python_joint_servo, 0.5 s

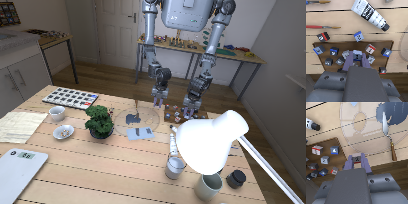R joints 14 -6 -13 80 -29 -95 48, 482 -86 71, 0 0 -100, -8 -100 0, 24. L joints 20 -5 -12 71 -22 -92 22, 522 103 65, 0 0 -100, -22 -98 0, 24. Torso joints 521. Base. Camera 1200 -112 616, -80 -1 -59, -10 99 13
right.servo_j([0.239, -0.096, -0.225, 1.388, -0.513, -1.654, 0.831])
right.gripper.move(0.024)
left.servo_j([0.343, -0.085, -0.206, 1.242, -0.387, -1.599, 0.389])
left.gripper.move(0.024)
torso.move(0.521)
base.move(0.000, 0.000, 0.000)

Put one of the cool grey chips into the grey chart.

right.servo_j([0.385, -0.110, -0.239, 1.191, -0.489, -1.598, 0.795])
right.gripper.move(0.000)
left.servo_j([0.169, -0.071, -0.201, 1.486, -0.331, -1.675, 0.495])
left.gripper.move(0.000)
